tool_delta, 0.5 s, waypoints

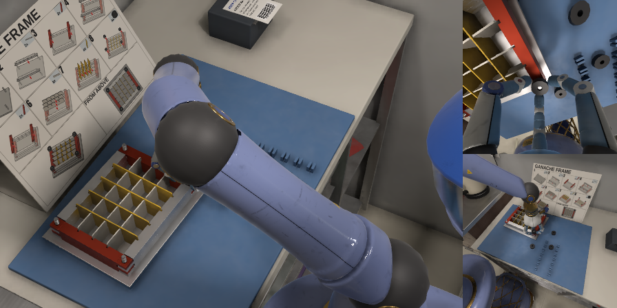R -96 1038 795, 1 100 0, 100 -1 4, 32, tips 0 -24 146, 21 12 146, -21 11 146. Base. Camera 1912, -1 78 63, 100 2 0

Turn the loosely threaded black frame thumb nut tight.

R500501499500500366505t500498501i503501501m498502501 B500500500
